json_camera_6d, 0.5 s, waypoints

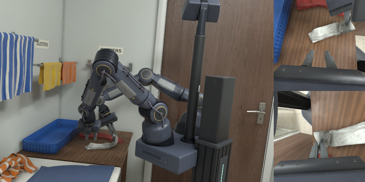R -135 257 1511, 39 91 13, -92 39 4, 5. L -247 253 1380, -3 77 64, 99 9 -7, 34. Base. Camera 552, 8 -99 -13
{"right": {"position": [-0.135, 0.257, 1.511], "rotation": [0.018, 0.132, -0.991, -0.921, 0.389, 0.035], "gripper": 0.005}, "left": {"position": [-0.247, 0.253, 1.380], "rotation": [0.108, -0.632, 0.767, 0.994, 0.091, -0.065], "gripper": 0.034}, "base": [0.000, 0.000, 0.000]}

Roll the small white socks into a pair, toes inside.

{"right": {"position": [-0.199, 0.183, 1.491], "rotation": [0.057, 0.140, -0.989, -0.994, 0.096, -0.043], "gripper": 0.000}, "left": {"position": [-0.246, 0.253, 1.380], "rotation": [0.108, -0.632, 0.768, 0.994, 0.091, -0.065], "gripper": 0.034}, "base": [0.000, 0.000, 0.000]}
